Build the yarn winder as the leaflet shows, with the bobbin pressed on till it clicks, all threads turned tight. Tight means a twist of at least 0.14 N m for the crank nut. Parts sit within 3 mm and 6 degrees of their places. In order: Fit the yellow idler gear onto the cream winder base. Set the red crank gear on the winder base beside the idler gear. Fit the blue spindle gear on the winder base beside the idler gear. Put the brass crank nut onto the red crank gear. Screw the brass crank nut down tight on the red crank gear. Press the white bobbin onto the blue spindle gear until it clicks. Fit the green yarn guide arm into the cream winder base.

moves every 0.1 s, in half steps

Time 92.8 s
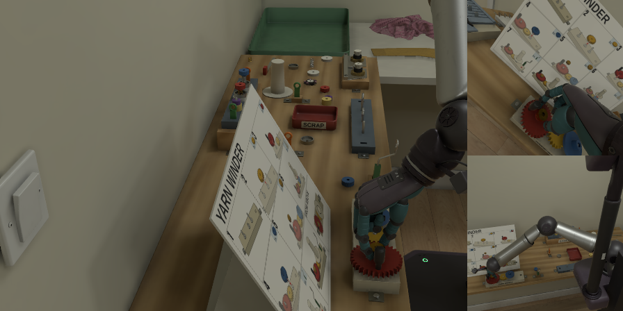C529 R552649449500600499400500498003t498533624i531560625m507545570r490542562l478540557e591546525

Rt509511499i493489497
Rt510506500i495492498
Ri495493497
Rt511505499i495493497
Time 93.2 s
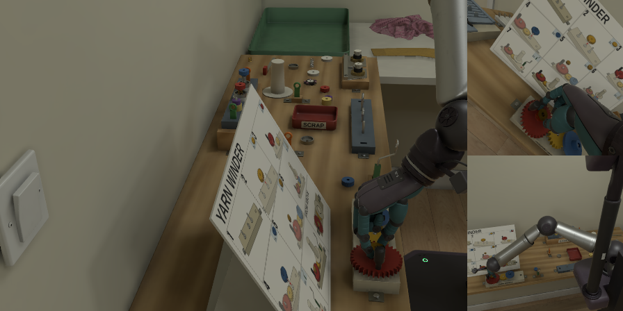C529 R552649449500600499400499498001t501535624i527559626m507545570r490542562l478540557e591546525

Rt511505498i494493496
Rt512506498i494493497
Rt512507498i494492497
Rt512509497i494491497
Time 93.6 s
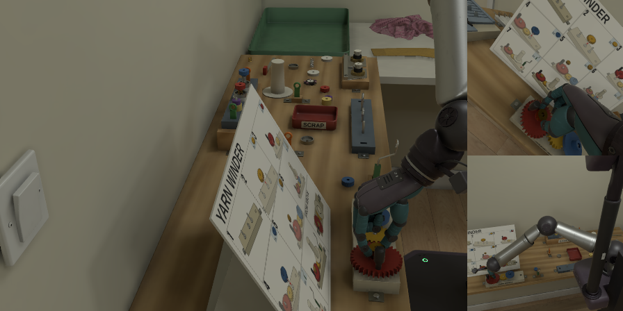C529 R551649449500600499400500498007t506531624i522563626m507545570r490542562l478540557e591546525

Rt511510497
Ri497490497
Rt503498500i498502500
Rt501495500i499505500
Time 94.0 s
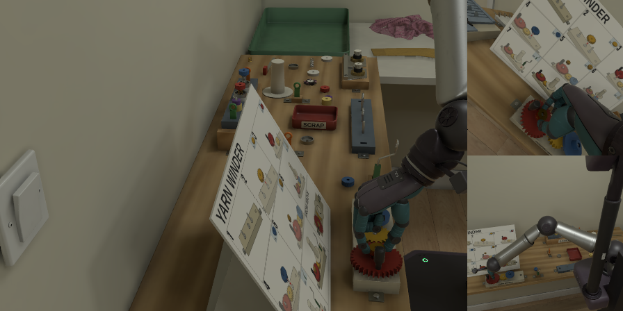C529 R552649449500600499400500498011t513529624i515564626m507545570r490542562l478540557e591546525

Rt500495500i501505500
Rt494498500i505502500
Rt489502500i511498500
Rt486507500i514494500
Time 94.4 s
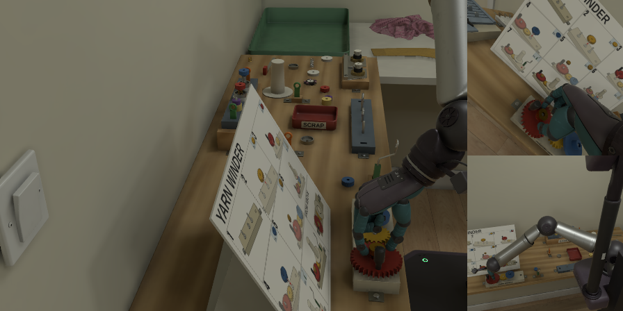C529 R552649449500600499400500498016t508525624i521568626m507545570r490542562l478540557e591546525

Rt489509499i511492499
Rt496509499i503492499
Rt504510499i496490498
Rt509511499i493489497
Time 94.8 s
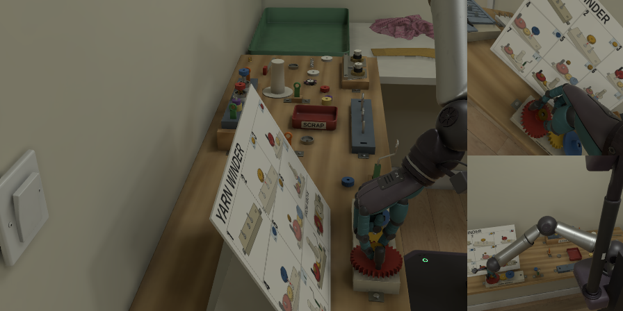C529 R552649449500600499400500498002t499535623i529559625m507545570r490542562l478540557e591546525

Rt510507500i495492498
hold
Rt510506499i495493497
Rt510506499
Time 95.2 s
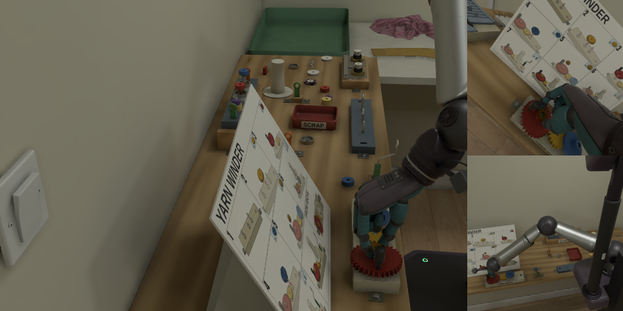C529 R552649449500600499400500498002t501535624i527559626m507545570r490542562l478540557e591546525

Rt512506498i494493497
Rt512507498i494492497
Rt512508497i493492497
Rt511509497
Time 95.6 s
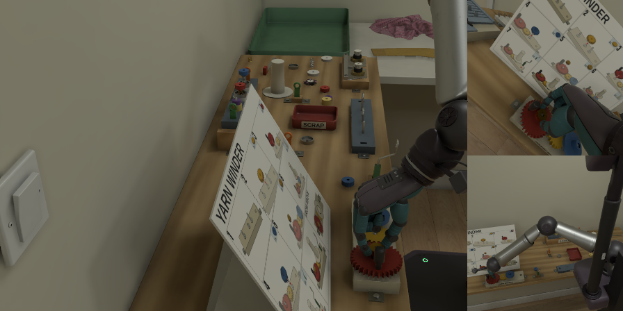C529 R551649449500600499400499498008t507530624i520563626m507545570r490542562l478540557e591546525

Rt510511497i497490497
Rt504499500i497501500
Rt503496500i499504500
Rt501495500i500505500
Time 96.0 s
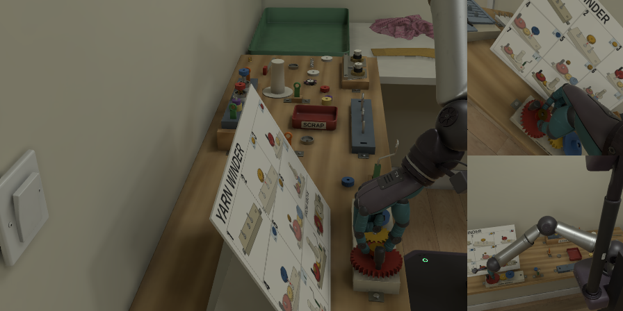C529 R552649449500600499400499498013t513527624i515566626m507545570r490542562l478540557e591546525

Rt497497500i503503500
Rt491501500i509500500
Rt486505500i513495500
Rt486508499i513492499
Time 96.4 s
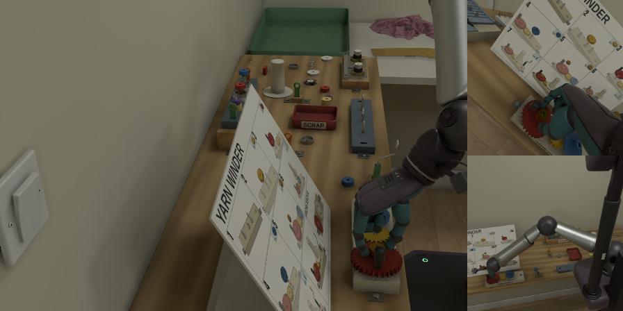C529 R552649449500600499400500498015t505526624i524567626m507545570r490542562l478540557e591546525

Rt493509499i507492499
Rt501510499i499491498
Rt508511500i494489498
Rt509510499i493489497
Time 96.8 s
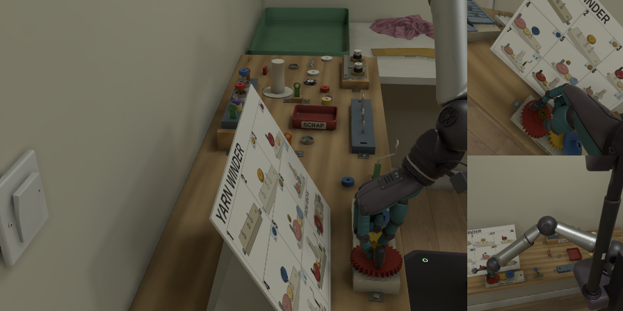C529 R552649449500600499400500498001t500536624i529558625m507545570r490542562l478540557e591546525

Rt510506500i495493498
hold
Rt511505499i495493497
Rt511506498i494493497
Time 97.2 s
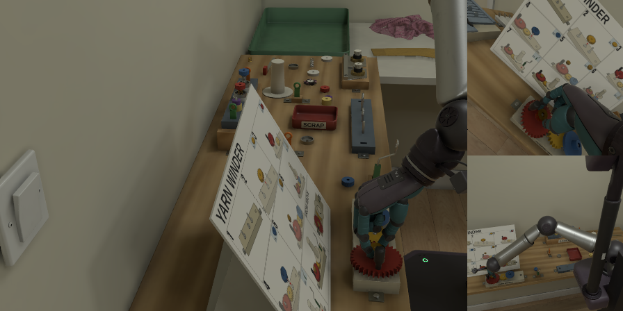C529 R552649449500600499400500498002t502534624i527559626m507545570r490542562l478540557e591546525

Rt512506498i493493497
R503500502t512508497i493492496
Rt512509497
Rt510510497i496490497
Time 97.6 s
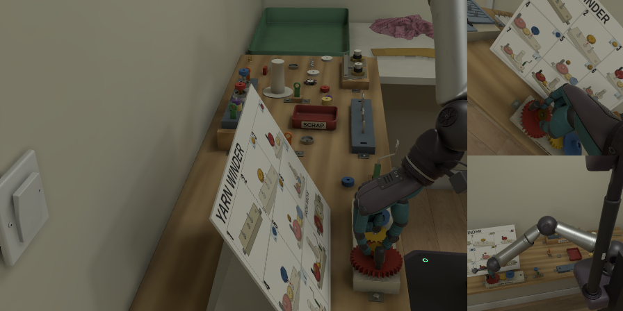C529 R552649449499600499400499498009t509530624i518564625m507545570r490542562l478540557e591546525

Rt508511497i498490497
Rt503497500i498503500
Rt502495500i500505500
Rt500495500i502504500
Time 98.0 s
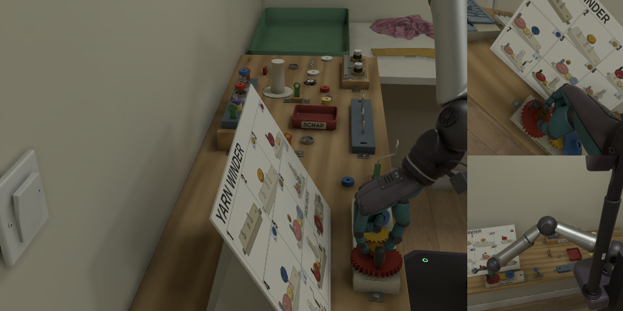C529 R552649449500600499400500498013t513527624i515567625m507545570r490542562l478540557e591546525

Rt494498500i507501500
R501498503t487503500i512497500
Rt485507500i514493500
Rt490509500i509492500
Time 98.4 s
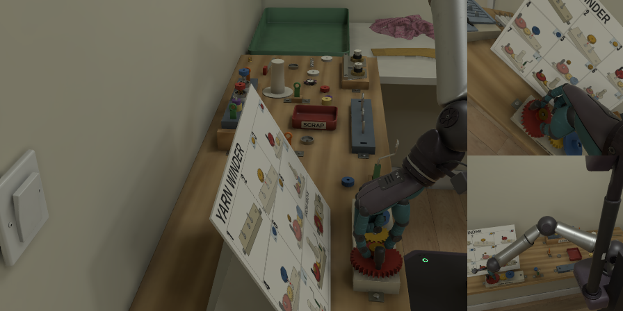C529 R552649449500600499400500498013t502527624i527566626m507545570r490542562l478540557e591546525

Rt498510499i502491499
Rt506511499i495490498
Rt509511499i493489497
Rt510506500i495492498
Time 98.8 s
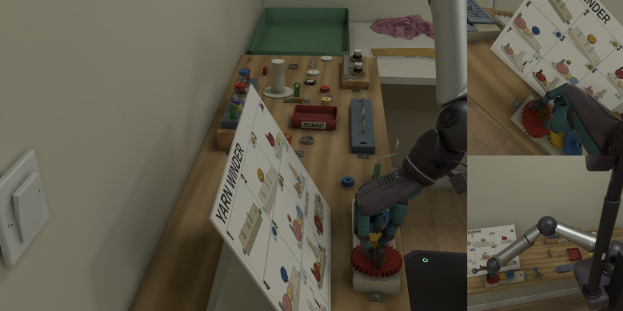C529 R552649449500600499400500498000t500536624i528558625m507545570r490542562l478540557e591546525

Ri496493498
Rt510505499i495493497
Rt510505498i494493496
Rt511506497i493493496
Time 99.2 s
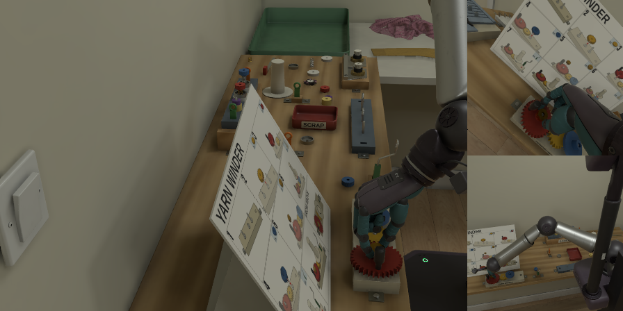C529 R552649449500600499400500498004t503533624i525560626m507545570r490542562l478540557e591546525

Rt512507497
Rt512509497i495491497
Rt511510497i496491497
Ri496490497
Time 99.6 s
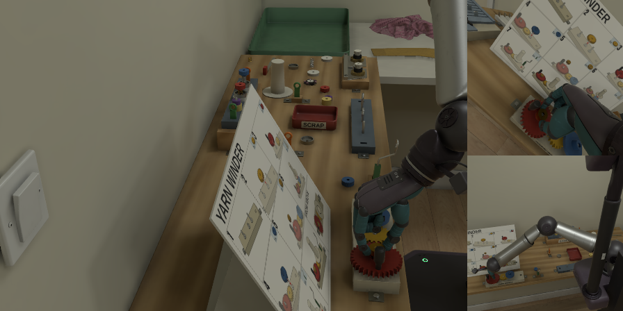C529 R552649449500600499400500498010t510529624i518564626m507545570r490542562l478540557e591546525

Rt504499500i497502500
Rt502496500i499505500
Rt500496500
Rt496497500i505503500
